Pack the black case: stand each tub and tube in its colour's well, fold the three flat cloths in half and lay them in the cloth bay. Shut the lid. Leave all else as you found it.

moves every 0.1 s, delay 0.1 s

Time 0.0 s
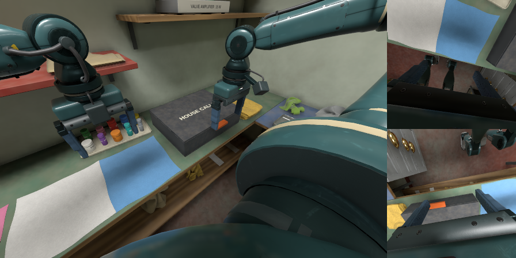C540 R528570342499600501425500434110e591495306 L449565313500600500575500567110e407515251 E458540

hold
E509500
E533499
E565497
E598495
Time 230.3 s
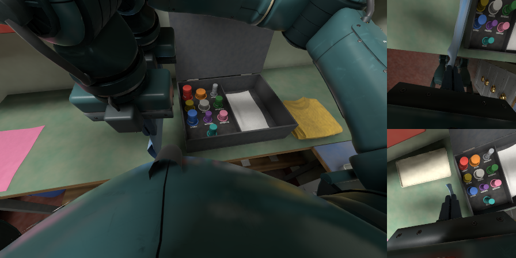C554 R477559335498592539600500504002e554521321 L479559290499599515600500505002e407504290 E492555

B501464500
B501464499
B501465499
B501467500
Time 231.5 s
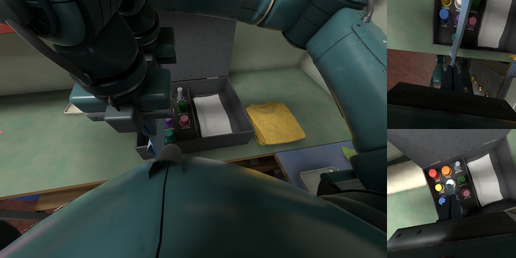C555 R477559335498592539600500504002e552521321 L479559290499599515600500505002e405504289 E492555

hold
hold
hold
hold
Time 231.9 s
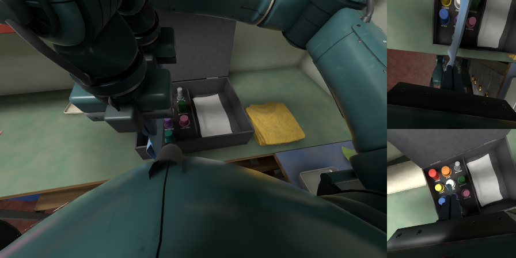C554 R477559335498592539600500504002e552521321 L479559290499599515600500505002e405504289 E492555

hold
hold
hold
hold
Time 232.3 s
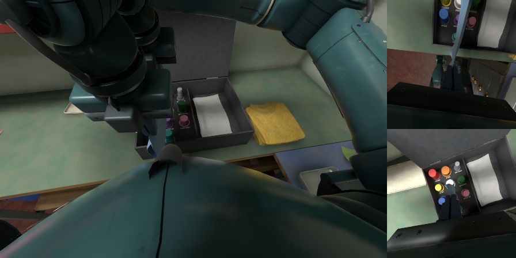C554 R477559335498592539600500504002e552521321 L479559290499599515600500505002e405504289 E492555

hold
hold
hold
hold
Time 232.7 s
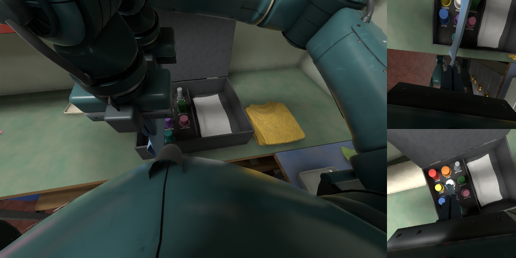C554 R477559335498592539600500504002e552521321 L479559290499599515600500505002e405504289 E492555

hold
hold
hold
hold
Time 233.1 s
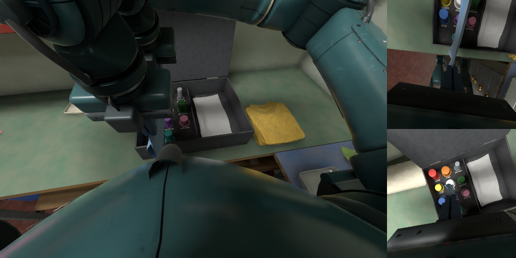C554 R477559335498592539600500504002e552521321 L479559290499599515600500505002e405504289 E492555

hold
hold
hold
hold
R502500502 L503500502
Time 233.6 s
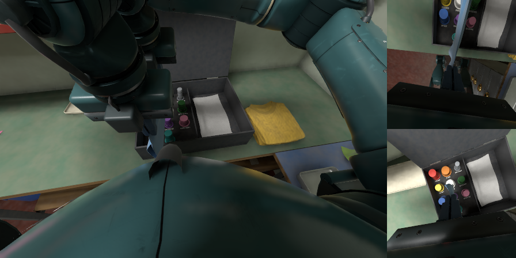C554 R477559335498592539600500504002e552521321 L479559290499599515600500505002e405504289 E492555

R505500504 L506500504501499500500
R510500507500499499500 L511500507502499499500
R513500509501498499500 L515499510502499499500
R517500512501498499500 L519499512502498499500
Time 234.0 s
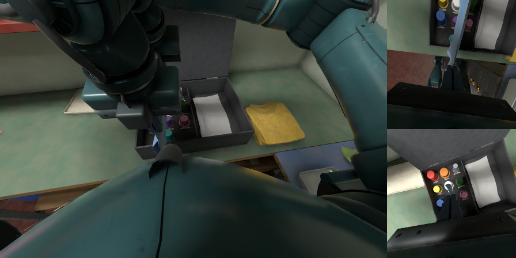C554 R481559338499592539600499505002e556522321 L483559293500599517600499506002e409503292 E492555

R519499514500498498500 L522499514503498499500
R520499515501498498500 L524500515503498498500
R520499515501498498500 L524500515503498498500
R521500515501498498500 L524499515503498498500
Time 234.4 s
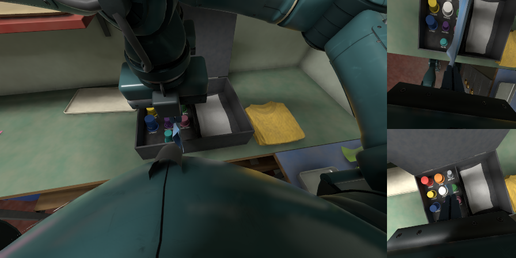C554 R490559344500592540600496509002e564522321 L494559300501598521599497509002e418503295 E492555

R522500516 L525499516503498498500
R523500516501498498500 L526500516503498498500e523496505
R524500517 L527500517503499498500
R526501518500499498500 L528500518502499498500
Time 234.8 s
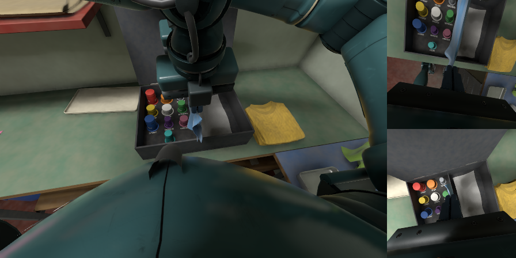C554 R500559351501591541599494511002e573523320 L505559307503597526599494512002e429502298 E492555

R527501518500499498500 L529501519501499498500
R528501519501499498500 L529501519501499498500
R528501519501499497500 L529501518501499497500
R527502518 L529502518501499497500
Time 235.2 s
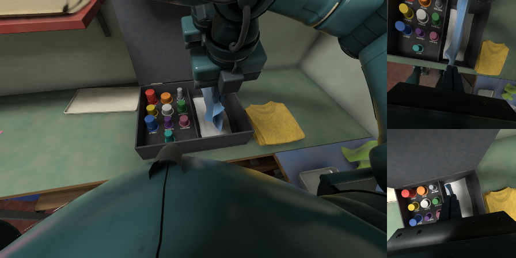C554 R512560359504591541599490513002e581525317 L518560315505596527599491514002e440504300 E492555

R526503517500499498500 L528503517501499498500
R524505514500499498500 L525504514501500498500
R521506511501499498500 L522505512501500497500
R519508509501500498500 L520508509
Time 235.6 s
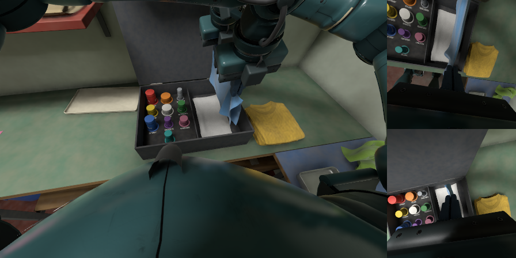C554 R523562366506591542598487514002e588527315 L529561322508596528598487515002e450507301 E492555

R517509507500500498500 L518510507500500498500
R516511505500500498500e510501495 L516511506500500498500
R514512504500500498500 L514511504500500498500
R512513503499500498500 L512513503499500498500
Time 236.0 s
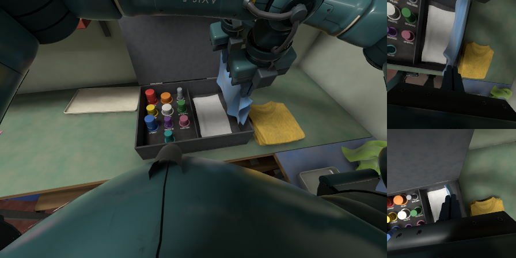C554 R530566368508591542598484514002e593528313 L536566324511596528598485515002e456510302 E492555

R510514503 L510514503499500498500
R508516502499500499500 L508516502499501498500
R507516500499500499500 L507516501499501499500
R506516500499500499500 L506516500499500499500
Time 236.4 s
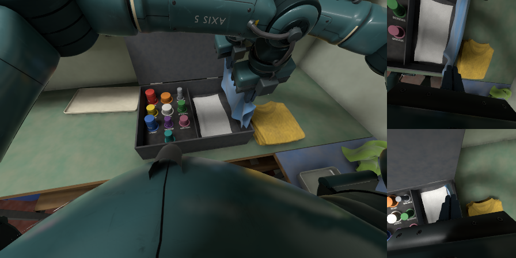C554 R534573369510591540598483514002e595531312 L540573325513596526598483514002e459515303 E492555

R505516501 L506516500499500499500
R504516501 L505515501
R504515500 L504515501499500500500
R504514500 L503513500
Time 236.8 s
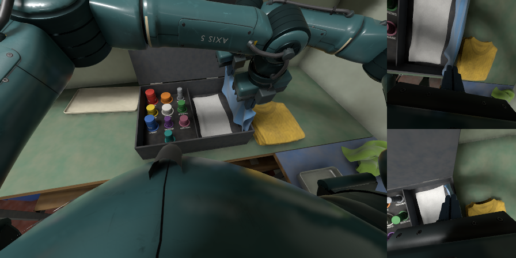C554 R536580369511591539597483514002e596534311 L542580325513596524597483515002e461519303 E492555

R503511500 L503511500
R502508500 L502508500
R501505500 L501505500
hold
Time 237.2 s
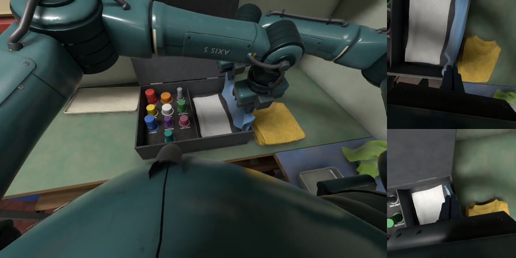C554 R537584369511591539597483514002e597536311 L543583325513596524597483515002e462521303 E492555

R500500500
L500500500
hold
hold
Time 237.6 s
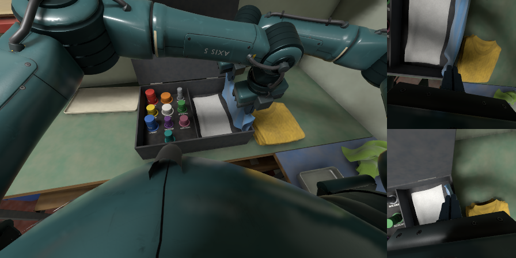C554 R537584369511591540597483514002e597536311 L543584325513596524597483515002e462521303 E492555

hold
R499501500 L499501500
R498503500 L498503500
R496505499 L496505500
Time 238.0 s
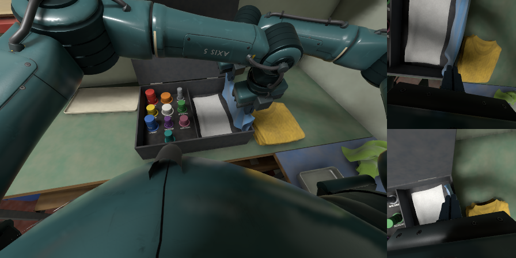C554 R537584369511591540597483514002e597536311 L543584325513596524597483515002e462521304 E492555

R494507499 L494507499499500500500
R491508498 L492508499
R489509498499500501500 L489508498
R487509498 L486508498499500501500
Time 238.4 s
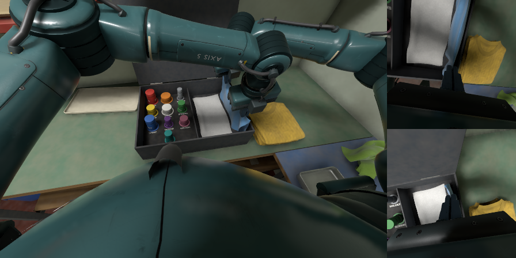C554 R533588368510592539598483514002e594538312 L539587325513596523597483515002e459522305 E492555

R485509498500500501500 L485509497
R484510497500500501500 L484510498499500501500
R484511497 L484511498498500501500
R484512497499501501500 L484512498
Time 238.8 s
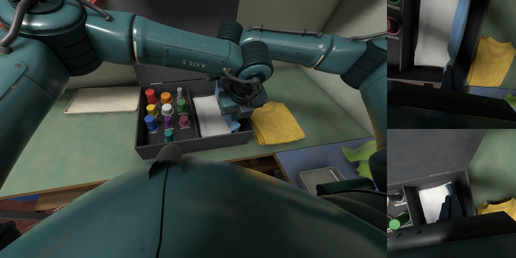C554 R526592367509592539598484514002e590540315 L532592324512597521598485515002e453523306 E492555

R484513497 L484513497499501501500
R484513498499500501500 L484513497499501501500
R485513498 L484513497499500501500
R485513498499500502500 L486513498499500502500e492502501
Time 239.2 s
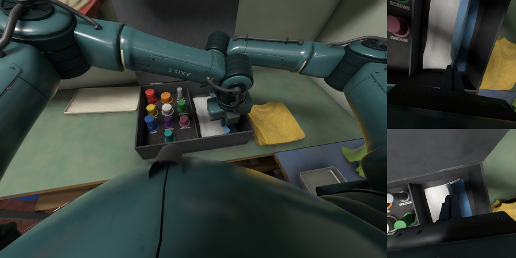C554 R519598366508592537598486514002e584543317 L525598323511597520598486515002e447525307 E492555

R486513497499500503500 L487513498498500502500e494500500
R487513497500500503500e494506502 L487514498498500502500e493504501
R487513498500500502500e492505502 L487513498499500502500
R487512498500500502500e492504502 L487512498499500502500
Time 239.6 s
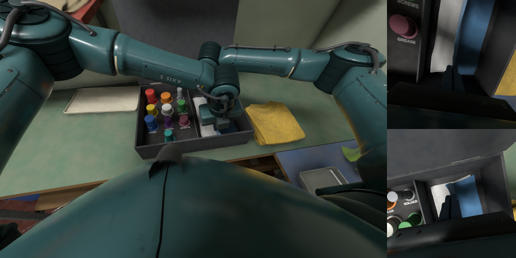C554 R513604366504593536598490514002e580546318 L519604322508598518598490515002e444527307 E492555

R489511498500500502500 L488511498499500502500
R490509498500499502500 L489510498500500502500
R490509498500499502500 L490509498500500502500
R490508499500500502500 L491508499500500502500
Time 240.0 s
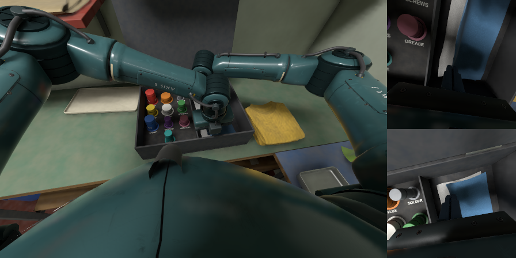C554 R508608365501593536599493515002e578548319 L515608321505598517599493515002e442528307 E492555

R491507499 L492507499499500502500
R494506499500500501500 L493505498
R496504499500500501500 L495503499500500501500
L498502500
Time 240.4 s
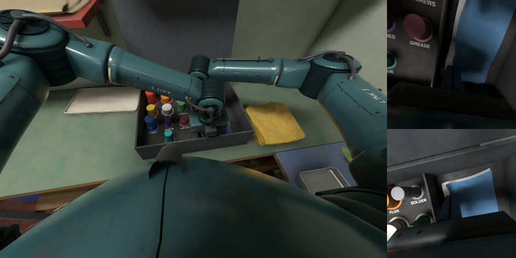C554 R506611364500593536599494514002e576550319 L512610321503599517599495515002e441529307 E492555

hold
hold
hold
R500500500499500500520 L500500500500500500520
hold
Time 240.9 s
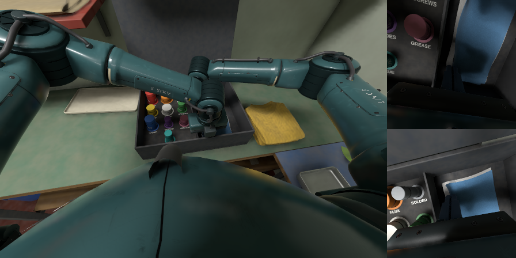C554 R505611364500593536599495514004e576550319 L511611321503599517599495515005e441529307 E492555

hold
hold
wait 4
R500499500 L500499500
R500497500 L500497500
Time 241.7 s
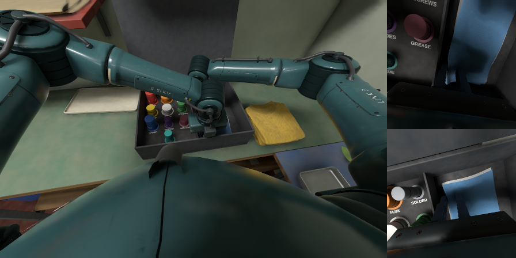C554 R505611364500593535599495514022e575550319 L511611321503599517599495515022e441529307 E492555

R500495500500500501500 L500495500
R500493500 L500493500500500501500
R500489500500500501500 L500489499
R500485500500500502500 L500485499500500502500
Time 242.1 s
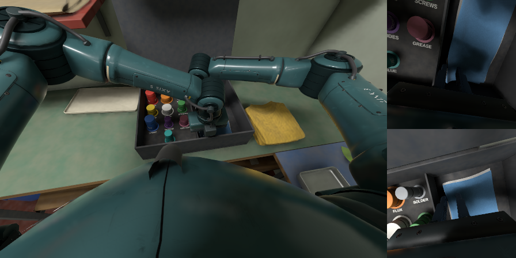C554 R505608364499593536599496514022e576548319 L511608321502599517599496515022e440527307 E492555

R500482499 L499482500
R499480499500500501500 L500480499499500502500
R498479499500500502500 L498479499
R498479498499500502507 L498479498500500501507
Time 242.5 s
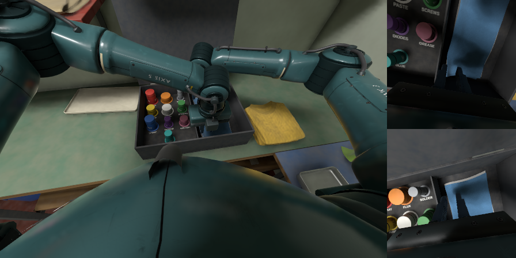C554 R505600364496593536599498514022e578545319 L511600320499599516599498515022e440522306 E492555

R495480497 L494480496500500501500
R490481496499500500517 L491481494500500501511
R485483494 L486483492
R481485492499500500507 L482486490500500500507
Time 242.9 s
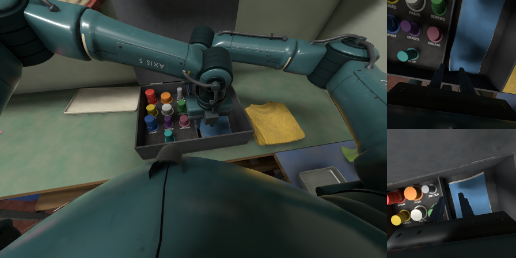C554 R502591362495594534599500515039e575541320 L508591318498599516599499515039e436517305 E492555

R478489491 L477489489
R475492490499501500500 L474492488499500501500
R472495489499501500500 L471495488e473492492
R469498488499500500500 L469498488499501500500e470494490
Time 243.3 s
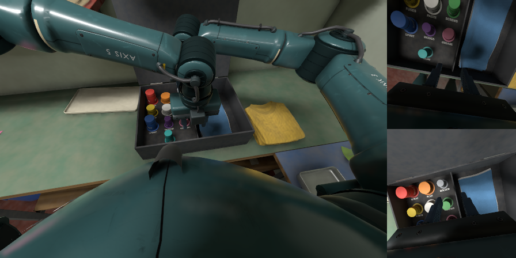C554 R491587358495594533599500514045e565540322 L498586313498599516599500515045e425513302 E492555

R468499488499500500500 L468500488e468497489
R468500488498501500500 L467500488498500500500e467499487
R468500488 L467500488
R468500488499500500500 L467500487
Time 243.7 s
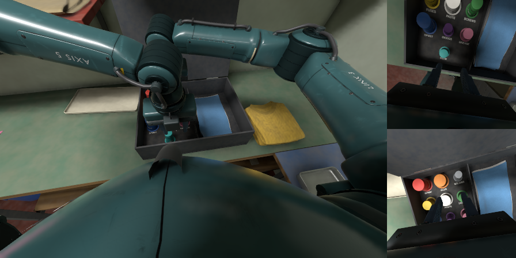C554 R477586353496595531599500513045e552539323 L483586308498599514599499514045e410512296 E492555

R471499489499500500500 L470500488499501500500
R475500490499501500500 L475501491
R483500493 L482501494499500501500
R490500496499500500500e490497498 L489500496499500501500
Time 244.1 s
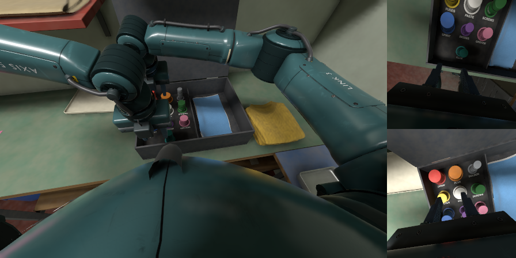C554 R465586348496596529599500512045e541539321 L471586303499599513599499513045e399514290 E492555

R495500499e495496499
L499500499
hold
hold
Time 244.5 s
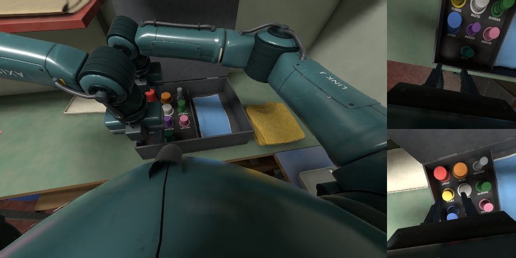C554 R463586348496596528599500512045e540538321 L469586302498599513599500513045e398514289 E492555

hold
B500501500
B500503500
B500505500
B499507500
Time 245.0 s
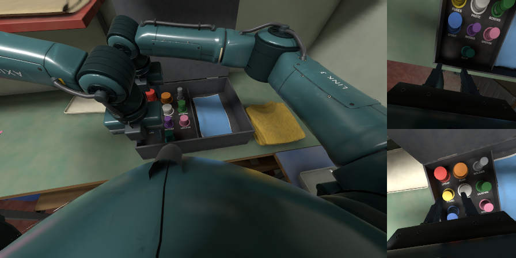C554 R463586348496596528599500512045e539538321 L469586303498599513599500513045e397514289 E492555

B499509500
L500500500 B499510500
B499512500
B499514500
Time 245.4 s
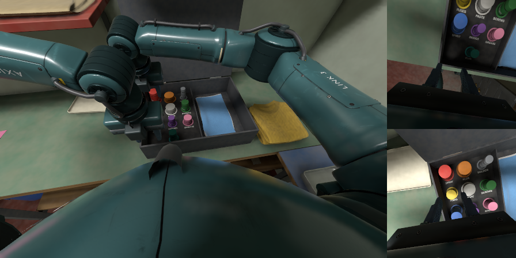C554 R463586348496596528599500512045e539538321 L469586303498599513599500513045e397514289 E492555

B499516500
B499518500
B499519500
B499521500
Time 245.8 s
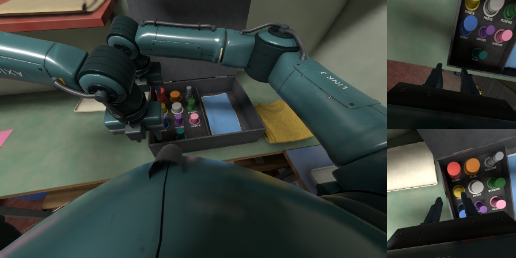C554 R463586348496596528599500512045e539538321 L469586303498599513599500513045e397514289 E492555

B499522500
B498524500
B498526500
B498527500
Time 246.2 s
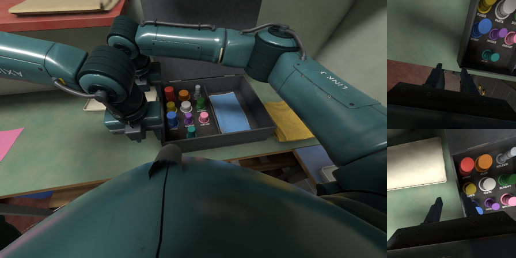C555 R463586348496596528599500512045e538538321 L469586303498599513599500513045e396514289 E492555

B498528500
B498530499
B498531499
B498532500
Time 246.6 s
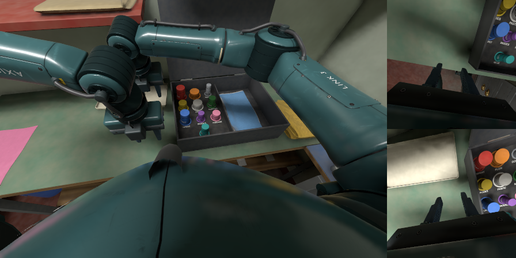C554 R463586348496596528599500512045e538538321 L469586303498599513599500513045e396514289 E492555

B498534500
B498535500
B497535500
B497536500
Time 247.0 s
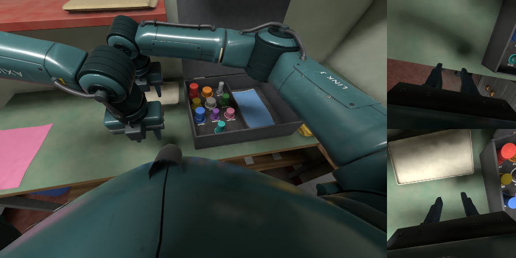C554 R463586348496596528599500512045e538538320 L469586303498599513599500513045e396514289 E492555

B498537500
B498538500
B497539500
B497539500
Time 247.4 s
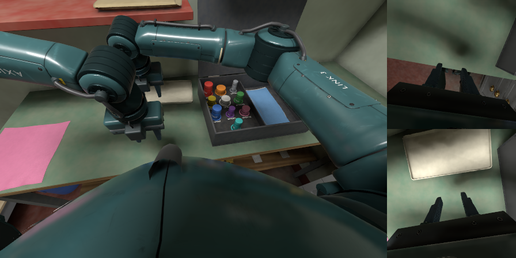C555 R463586348496596528599500512045e538538320 L469586303498599513599500513045e395514288 E492555

B497539500
B497540500
B498540499
B498540499
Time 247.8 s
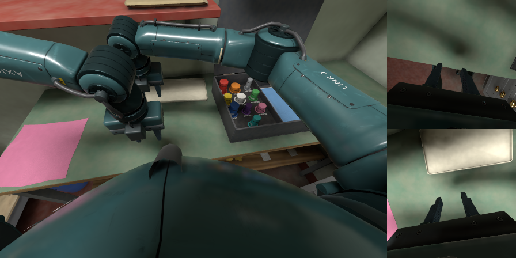C554 R463586348496596528599500512045e537538321 L469586303498599513599500513045e395514289 E492555

B497540500
B497540500
B497540500
B497540500
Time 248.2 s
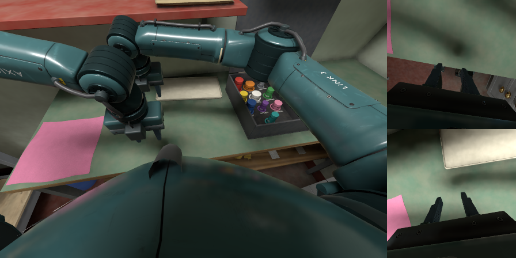C554 R463586348496596528599500512045e538538321 L469586303498599513599500513045e395514289 E492555

B497539500
B498539500
B498539500
B497538500
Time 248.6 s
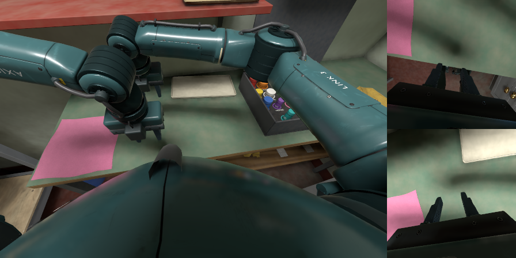C554 R463586348496596528599500512045e538538321 L469586303498599513599500513045e396514289 E492555

B497537500
B498536500
B498536500
B498536499
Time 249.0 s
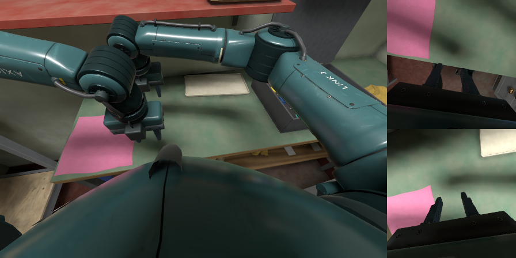C554 R463586348496596528599500512045e538538321 L469586303498599513599500513045e396514289 E492555

B497534499
B497532500
B498532500
B498531500
